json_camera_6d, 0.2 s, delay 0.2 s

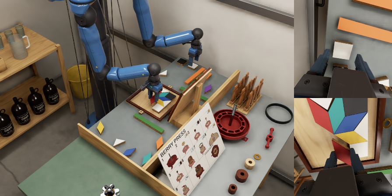R 40 0 1856, 0 73 69, 77 44 -46, 36. L 327 -257 2141, -1 73 69, -61 54 -58, 69. Base. Camera 1349, 0 -72 -69
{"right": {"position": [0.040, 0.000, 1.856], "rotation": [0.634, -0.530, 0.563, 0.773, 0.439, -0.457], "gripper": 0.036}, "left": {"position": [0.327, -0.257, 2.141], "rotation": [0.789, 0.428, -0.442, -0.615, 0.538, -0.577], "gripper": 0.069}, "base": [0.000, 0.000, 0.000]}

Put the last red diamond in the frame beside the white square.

{"right": {"position": [0.041, -0.001, 1.858], "rotation": [0.634, -0.533, 0.560, 0.773, 0.437, -0.459], "gripper": 0.000}, "left": {"position": [0.328, -0.258, 2.142], "rotation": [0.789, 0.428, -0.442, -0.615, 0.543, -0.572], "gripper": 0.069}, "base": [0.000, 0.000, 0.000]}
